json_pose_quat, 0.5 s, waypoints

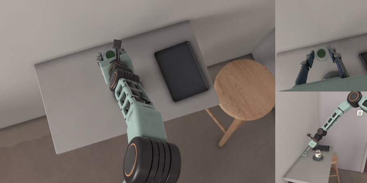R 674 255 63, 47 40 -79, 65 -76 0, 55. Camera 319 16 1226, 22 9 -97, 35 -94 0
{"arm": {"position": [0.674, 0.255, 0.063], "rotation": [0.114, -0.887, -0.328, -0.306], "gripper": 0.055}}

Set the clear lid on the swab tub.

{"arm": {"position": [0.626, 0.201, 0.132], "rotation": [0.109, -0.887, -0.329, -0.306], "gripper": 0.053}}
